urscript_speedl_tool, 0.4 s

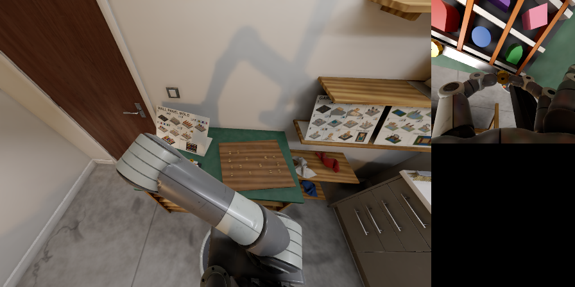R -208 874 358, 5 100 1, 98 -5 18, 20, tips 0 -23 158, 30 127 155, 0 20 159, -30 126 156. Base. Camera 1792, 0 79 61, 100 0 0

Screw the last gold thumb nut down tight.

speedl(in_tool([-0.001, 0.000, -0.008, 0.00, 0.00, -0.01]), a=5)
rq_move(247)
set_thumb([0.000, -0.020, 0.012])
set_index([0.000, 0.000, 0.000])
set_middle([0.000, 0.030, 0.021])
set_ring([0.000, 0.000, 0.000])
set_base([0.000, 0.000, 0.000])
